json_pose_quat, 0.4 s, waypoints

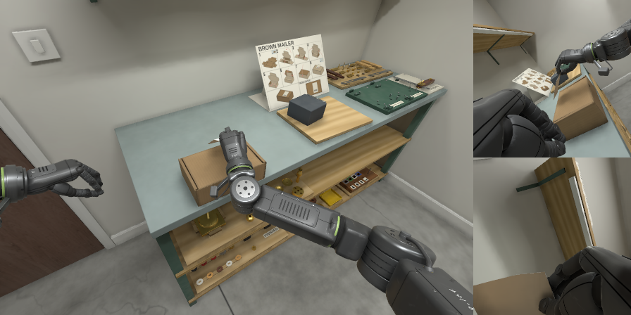R 631 80 172, 92 9 -39, 34 34 88, 0, tips 13 35 104, 20 45 105, 5 42 105, -8 36 47, -18 35 43. L 408 343 176, 25 -33 -91, -72 56 -41, 0, tips 12 -35 104, 18 -42 105, 3 -41 105, -10 -42 102, -23 -44 92. Base. Head 5 42. Camera 136 10 549, 74 7 -67, 10 -100 0
{"right": {"position": [0.631, 0.080, 0.172], "rotation": [0.430, 0.458, 0.696, 0.348], "gripper": 0.000, "thumb": [0.013, 0.035, 0.104], "index": [0.020, 0.045, 0.105], "middle": [0.005, 0.042, 0.105], "ring": [-0.008, 0.036, 0.047], "little": [-0.018, 0.035, 0.043]}, "left": {"position": [0.408, 0.343, 0.176], "rotation": [0.044, -0.418, 0.883, -0.210], "gripper": 0.000, "thumb": [0.012, -0.035, 0.104], "index": [0.018, -0.042, 0.105], "middle": [0.003, -0.041, 0.105], "ring": [-0.010, -0.042, 0.102], "little": [-0.023, -0.044, 0.092]}, "base": [0.000, 0.000, 0.000], "head": [0.096, 0.734]}

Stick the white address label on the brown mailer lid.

{"right": {"position": [0.631, 0.078, 0.166], "rotation": [0.441, 0.443, 0.699, 0.346], "thumb": [0.013, 0.044, 0.100], "index": [0.018, 0.040, 0.102], "middle": [0.004, 0.035, 0.101]}, "left": {"position": [0.490, 0.278, 0.160], "rotation": [0.040, -0.458, 0.862, -0.211], "thumb": [0.012, -0.038, 0.103], "index": [0.018, -0.039, 0.104], "middle": [0.003, -0.040, 0.105]}, "head": [0.093, 0.733]}
